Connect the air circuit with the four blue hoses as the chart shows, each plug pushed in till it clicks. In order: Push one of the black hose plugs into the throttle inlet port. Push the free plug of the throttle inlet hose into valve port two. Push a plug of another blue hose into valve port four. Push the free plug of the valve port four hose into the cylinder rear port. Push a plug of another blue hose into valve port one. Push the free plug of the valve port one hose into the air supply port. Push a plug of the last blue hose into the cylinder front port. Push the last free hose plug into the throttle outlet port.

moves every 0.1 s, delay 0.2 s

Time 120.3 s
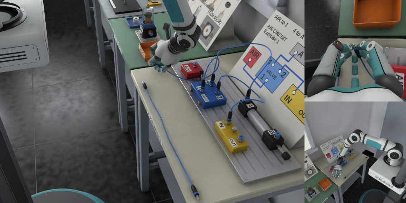C540 R505681526463575554565563457023t500482646i517495646m513517648r487516647l483494646e484548467

R514495493508514489500m495498498
R514496493508514489500r505499499
R514497492508514489500m495498497r505499499
R515497493508514489500
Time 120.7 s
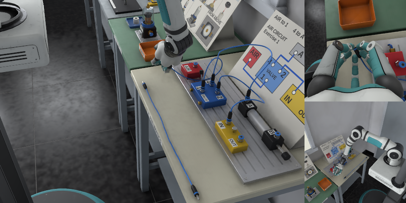C540 R512679524488572568564558451023t500482646i517495646m512516648r488516647l483494646e485540463

R515499493508514489500r505498498
R514500493509514489500r506498498
R514500493508514489500m495499497
R514501494507514490500
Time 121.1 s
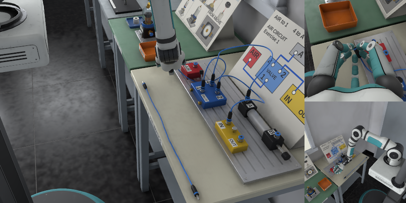C540 R519678521514563576562554444022t500482646i518495646m512515647r488516648l482494646e485540461

R509500496505509493500m494499498r506498497
hold
hold
R500499499m493498498
